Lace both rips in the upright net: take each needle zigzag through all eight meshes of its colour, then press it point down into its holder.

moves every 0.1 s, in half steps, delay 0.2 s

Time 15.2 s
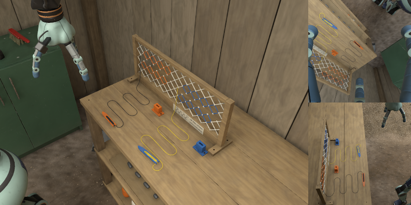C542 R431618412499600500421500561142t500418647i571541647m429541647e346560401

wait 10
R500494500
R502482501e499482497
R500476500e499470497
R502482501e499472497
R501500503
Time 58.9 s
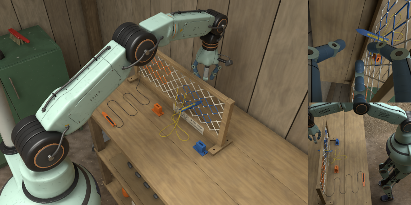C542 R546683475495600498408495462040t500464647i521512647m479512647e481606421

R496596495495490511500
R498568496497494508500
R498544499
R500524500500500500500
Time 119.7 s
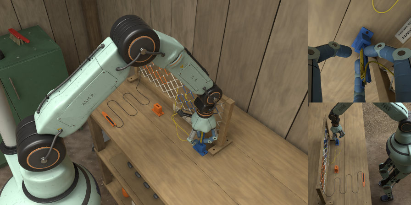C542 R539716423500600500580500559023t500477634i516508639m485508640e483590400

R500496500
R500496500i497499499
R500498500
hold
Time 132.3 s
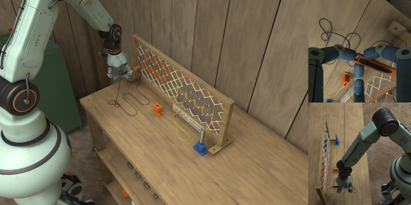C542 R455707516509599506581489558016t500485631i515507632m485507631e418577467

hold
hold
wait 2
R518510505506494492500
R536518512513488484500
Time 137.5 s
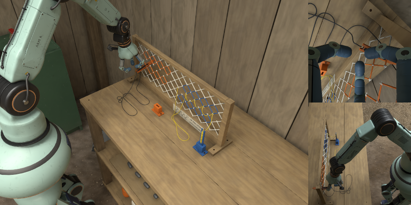C542 R470700525518597515574476563023t500477634i515509634m485509634e420577467

Ri499499502m501499502
Ri500500502m500500502
Ri501501503m499501503
Rt500500501i501501503m499501503
Ri502501503m498501503
Ri502501503m498501503
R498496499499498502500i503501503m497501503
R489472491496492502500
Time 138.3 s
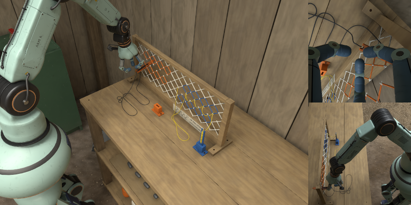C542 R470700525518597515574476563021t500476636i513508639m487508639e420577467

R481442485495482504500i503501502m497502502
R483412486490458508500i503502502m498502502
R493394493483436511500t500499501i502502502m498502502
R508400506483416508500t500496504i502502502m498501502
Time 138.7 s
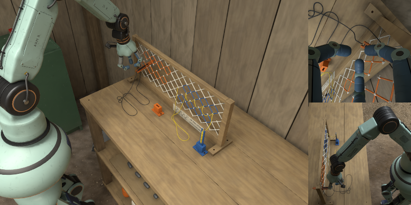C542 R467693523515598514570479568024t500476636i516509642m484509642e417574463

R524412518485400504500t500496505i502501502m498501502
R534424525486394503500t500496505i502501502m498501502
R542436528490390501500t500495505i502501502m498501502
R547456534494388498500t500494505m498501502
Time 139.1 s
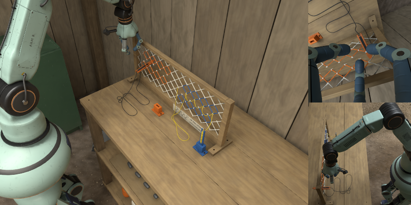C542 R468674523504599509528490595030t500474639i519511644m482511644e415571459

R554474538495390497500t500494504
R561488543495388497500
R563498546496388495500t500498501
R558510543499390494500
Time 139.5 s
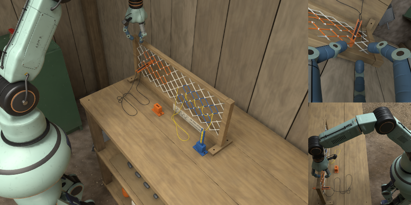C542 R478661531498600503439497580039t500466646i521512646m479512646e422578466

R552522537499388494500
R543540529499390497500
R532560521500400500500
R518584512499424504500
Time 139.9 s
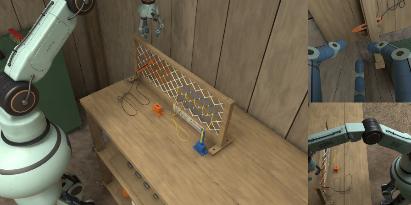C542 R491663540499600500400499506040t500465647i521512646m479512647e432594476

R508600506496450509500
R500608500492470512500
R497606498491480513500
R495580497493488510500
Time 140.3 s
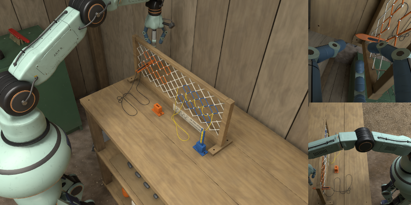C542 R495677543496600498412496453040t500465647i521512646m479512647e439608482

R497546498496494507500
R498520499
hold
hold
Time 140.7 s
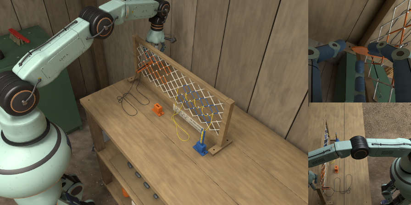C542 R494698542488599491421484441040t500465647i521512646m479512647e443622486

hold
R495510504
R493522507
R494522506
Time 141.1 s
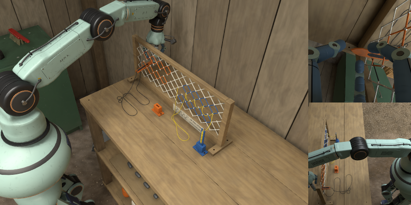C542 R494699542487599491421484441040t500465647i521512646m479512647e443623486

R498514503
R500506500
R500502500
hold
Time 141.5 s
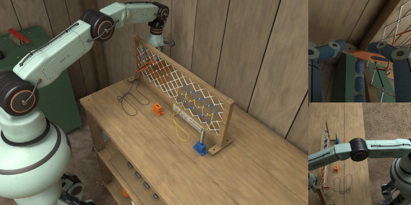C542 R493703543487599490421484441040t500465647i521512646m479512647e443624487

hold
R499502502
R497504501
R497502501
hold
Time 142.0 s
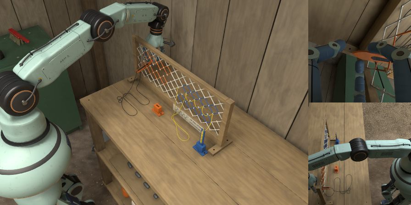C542 R493703543487599490421484441040t500465647i521512646m479512647e442624487

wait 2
Ri496498501m504498501
hold
Ri496498501m504498501
Ri496498501m504497501
Ri495497500m505497500
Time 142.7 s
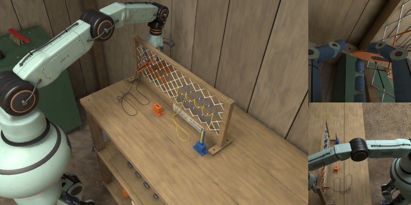C542 R493703543487599491421484441037t500465647i519511647m481511648e442624487

Ri495497499m506496499
Ri494496499m507496498
Ri493496498m508496497
Ri493497498m507498497
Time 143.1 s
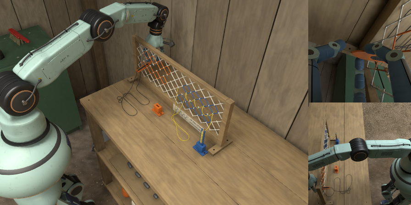C542 R493703543487599491421484441032t500465647i516509648m484509648e442624487

Ri493499498
hold
Rm506500498
R502498501
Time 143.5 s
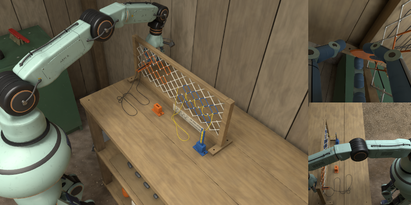C542 R493703543487599490421484441029t500465647i515506648m485506648e442624487

R506488502501502498500
R514478504502506497500
R521468509504506493500
R526464515508502488500
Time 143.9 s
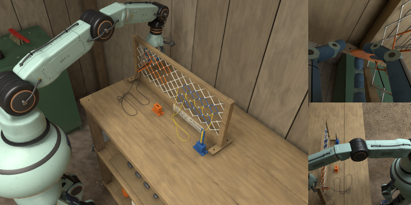C542 R493702544488599491420485442030t500465647i515507649m485507648e442624487

R529456522511500483500
R532450524515500481500
R533438515514500483500
R532426502510500485500
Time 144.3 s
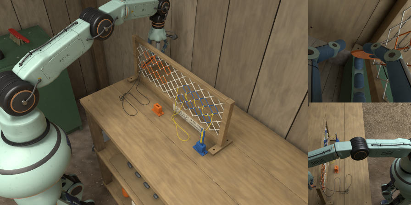C542 R499694547496600497418495443030t500465647i515507649m485507648e442621486

R525414491508502488500
R521408483507500490500
R515410481506500492500
R511422483503500495500
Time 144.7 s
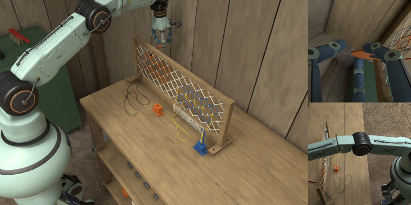C542 R506678549507600505418509444030t500465647i515507649m485507648e441612483

R501466488500500500500
R493508496497500505500
R491528499494500506500
R490532501494500506500
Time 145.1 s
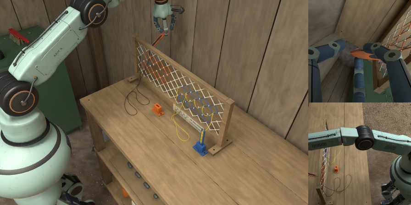C542 R508663545511599508418514444030t500465647i515507649m485507648e439605479

R493520500
R497506501
R500500500
hold
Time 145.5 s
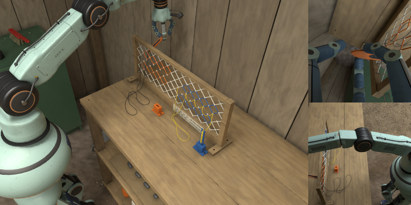C542 R506669545507600504418509443030t500465647i515507649m485507648e440608481

hold
R494514494498500503500
R488530489494500508500
R483534486492500512500
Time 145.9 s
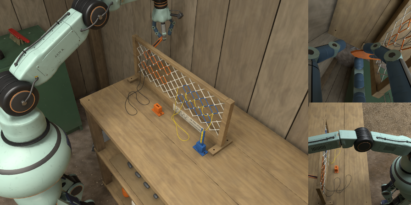C542 R506669545507600504418508443030t500465647i515507649m485507648e440608481

R479536484491500513500
R476536482490500515500
R477534480489500517500
R479530484490500515500
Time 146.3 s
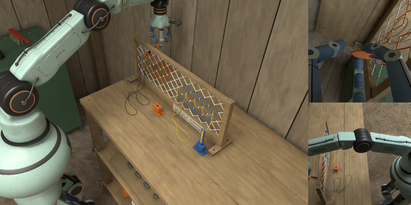C542 R502677541498600498418498443030t500465647i515507649m485507648e441610481

R483528489493500510500
R488524492497500505500
R493522496
R498516499
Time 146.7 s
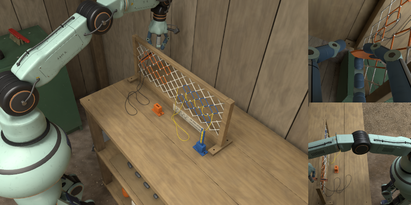C542 R497683538489599492418487444030t500465647i515507649m485507648e442614482

R500510500
hold
R500502500
hold
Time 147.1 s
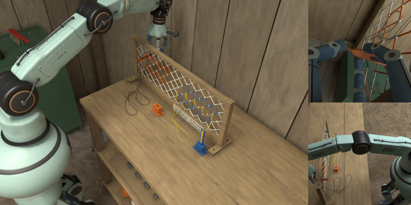C542 R497687538489599492419486444030t500465647i515507649m485507648e442614482

R500500500
hold
Ri505503500m496502500
Ri504502500
hold
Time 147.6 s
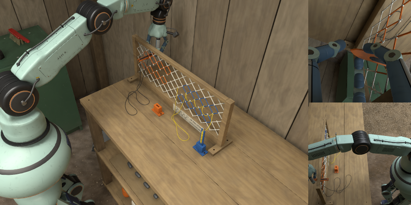C542 R497687538489599492419486444030t500465647i515507649m485507648e442614482

Ri504503500m496503500
Ri503503499m496503499
Rm497503499
Ri501502499
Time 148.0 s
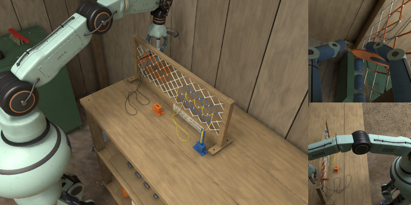C542 R497687538489599492418486444036t500465647i520510649m481509648e442614482

Ri500501499m499502500
hold
Rm500501500
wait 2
R505466503503504495500
R510432507507512490500
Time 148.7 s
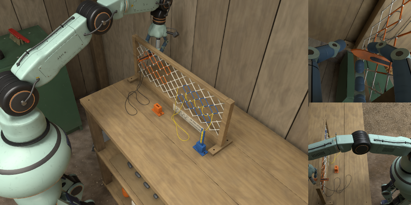C542 R497687538489599492418486444040t500464647i521512647m479512647e442614482

R503414502507534486500
R492414494508560484500
R481424485505584489500
R469440477502602497500
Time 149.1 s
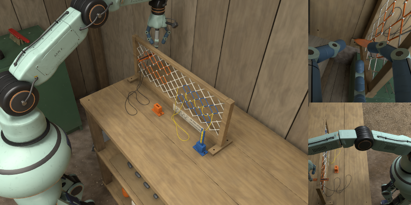C542 R498672538496600498409496460040t500464647i521512647m479512647e440606480

R459466471502610501500
R449482461502612504500
R441494456501610506500
R441502456501610506500
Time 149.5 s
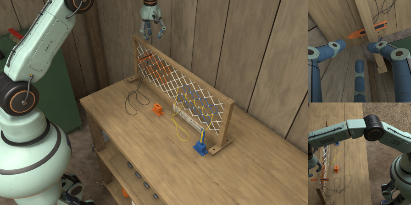C542 R491661533500600501407499536040t500464647i521512647m479512647e431589472

R443512460504612505500
R449522461505612503500
R456534466508610503500
R464542474509610501500
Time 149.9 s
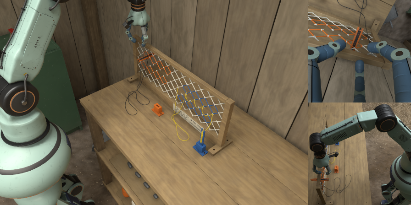C542 R478663523500600505465496593040t500464647i521512647m479512647e421575462

R478548483510610499500
R493554493514606497500
R513560509516590494500
R527560520513568492500
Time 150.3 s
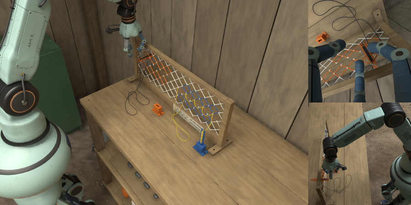C542 R472671519505599509537490592040t500464647i521512647m479512647e415569456

R524552518506538494500
R512538511504514498500
R503524502
R500514500
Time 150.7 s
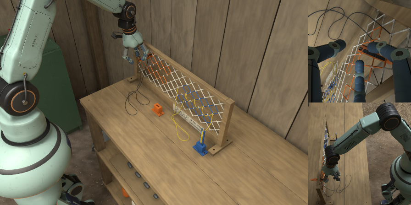C542 R476685522516598512577480561040t500464647i521512647m479512647e418573460

R500506500
hold
hold
hold
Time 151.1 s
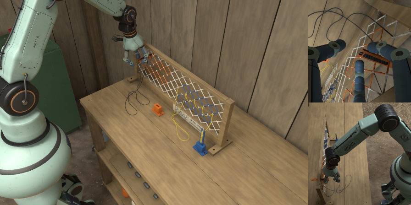C542 R476687522516598513577479560040t500464647i521512647m479512647e419574462

R501502498511500509500
R501502498522500517500
R504502498523500515500
R504502498517500511500
R502502501510500507500
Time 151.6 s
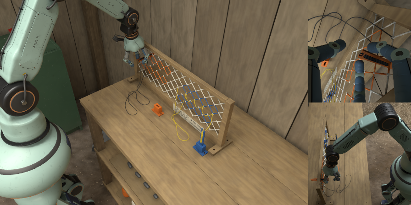C542 R476688522511598518578480559040t500464647i521512647m479512647e421574460

hold
hold
hold
Ri496498501m504498501
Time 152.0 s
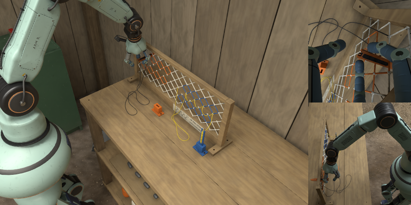C542 R476688522505596529580479557040t500464647i521512647m479512647e422574458

hold
Ri496498501m504498501
Ri495497500m505497500
Ri494497499m506497499
Ri494496499m506496499
